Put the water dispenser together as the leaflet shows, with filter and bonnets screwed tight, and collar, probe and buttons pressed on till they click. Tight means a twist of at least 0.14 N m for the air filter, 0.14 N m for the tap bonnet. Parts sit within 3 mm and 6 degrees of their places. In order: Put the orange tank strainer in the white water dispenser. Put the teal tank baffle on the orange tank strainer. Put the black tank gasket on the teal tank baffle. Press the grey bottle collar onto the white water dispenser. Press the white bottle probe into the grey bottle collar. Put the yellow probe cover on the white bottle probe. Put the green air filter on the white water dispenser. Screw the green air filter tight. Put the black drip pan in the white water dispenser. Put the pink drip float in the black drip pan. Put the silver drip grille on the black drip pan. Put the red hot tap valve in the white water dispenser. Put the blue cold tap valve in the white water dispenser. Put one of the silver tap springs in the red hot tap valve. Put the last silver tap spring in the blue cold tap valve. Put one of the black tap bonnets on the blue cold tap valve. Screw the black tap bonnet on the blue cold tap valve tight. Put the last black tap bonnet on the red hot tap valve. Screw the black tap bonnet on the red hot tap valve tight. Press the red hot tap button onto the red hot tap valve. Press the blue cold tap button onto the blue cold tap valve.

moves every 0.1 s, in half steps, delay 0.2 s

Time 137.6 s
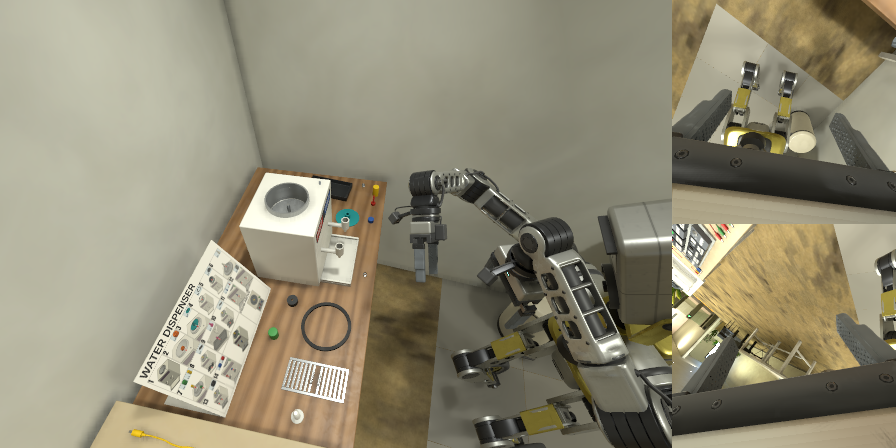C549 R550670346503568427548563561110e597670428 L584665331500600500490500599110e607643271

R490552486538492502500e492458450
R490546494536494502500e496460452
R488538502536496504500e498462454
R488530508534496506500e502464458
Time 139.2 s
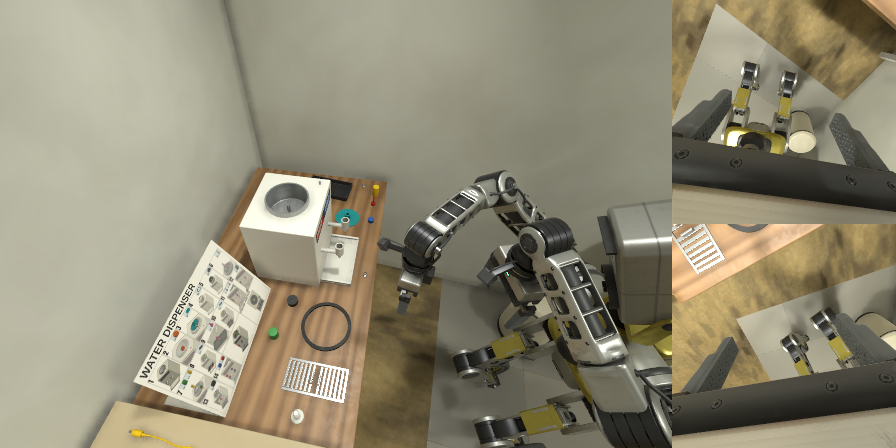C549 R542690350500600500539500592110e597644396 L584665331500600500490500599110e607643271

hold
hold
R500472500500500500460
R500446500500500500460
R502460498500500500460
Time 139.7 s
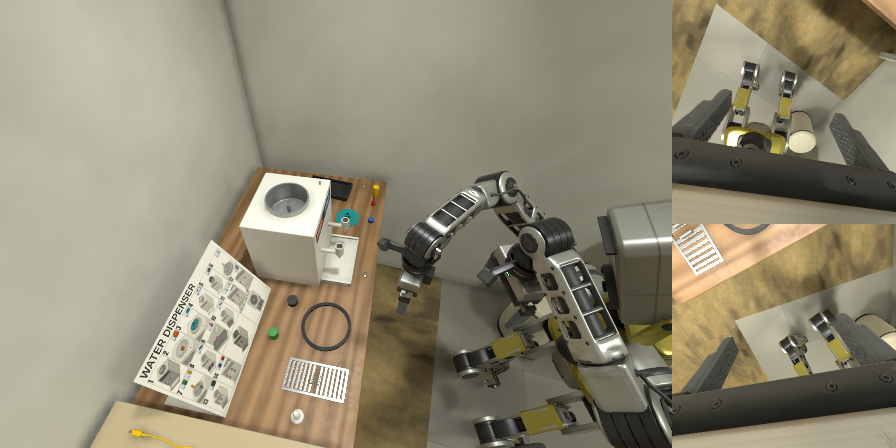C549 R541690350500600500539500592110e597644395 L584665331500600500490500599110e607643271

R502488500500500500480
hold
R500500500
hold
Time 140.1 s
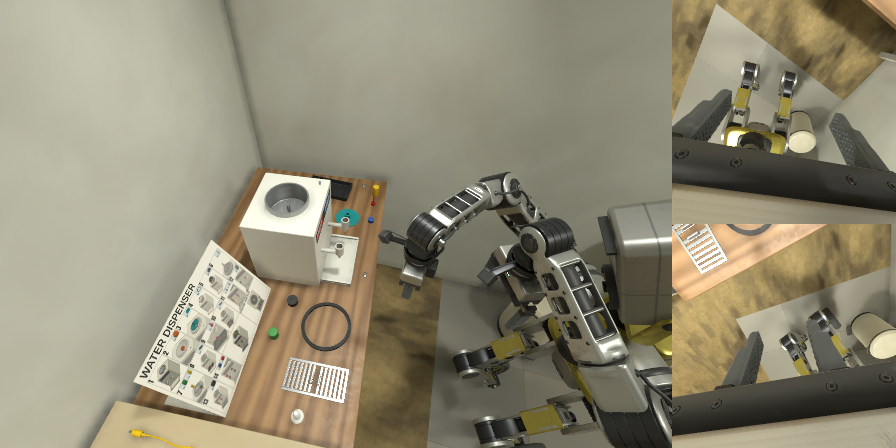C549 R542683350500600500539500592050e597643393 L584665331500600500490500599110e607643271

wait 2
B501500498
B502500494
B504500488
B507500481
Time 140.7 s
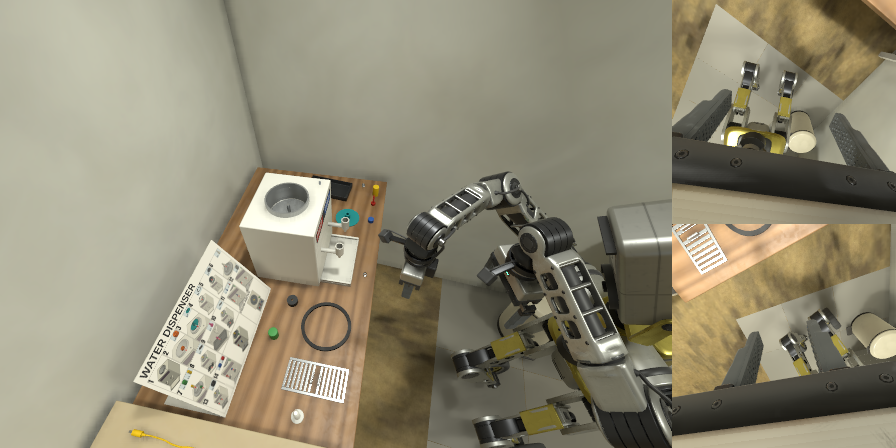C549 R542683351500600500539500592050e597643393 L584665331500600500490500600110e607643271

B509500473
R498500502 B511500467
L500500502 B513499461
R500500502 B516499456
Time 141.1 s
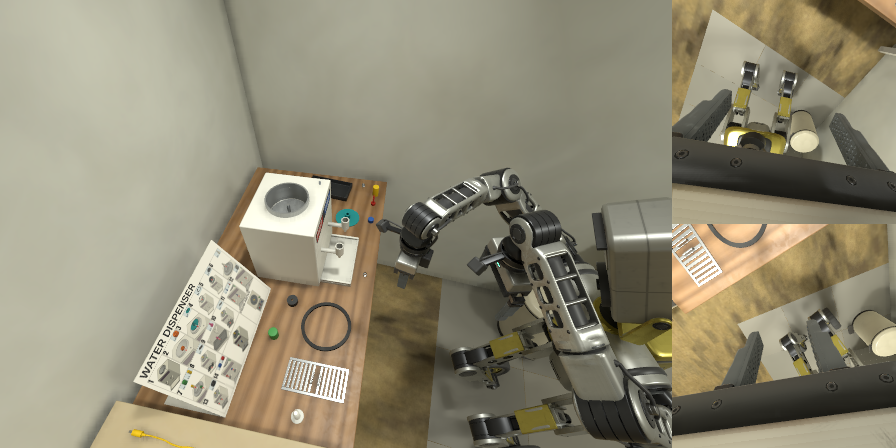C549 R540683359500600500545500589050e599643397 L581665337500600500497500600110e601643274

B518499450
B519499445
B520499440
B522499435
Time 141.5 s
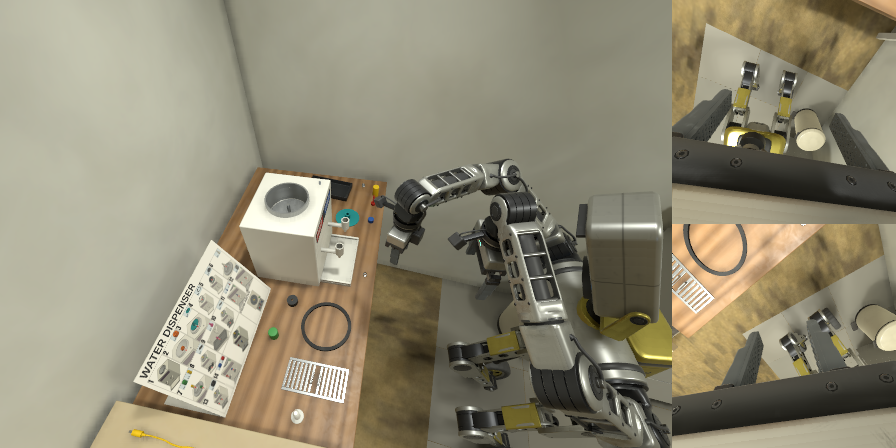C549 R539683377500600500558500582050e602643406 L576665349500600500512500599110e588643284

R500500502500502500500 B524499431
L500500502 B525498428
B526498425
R502500500 B527498422
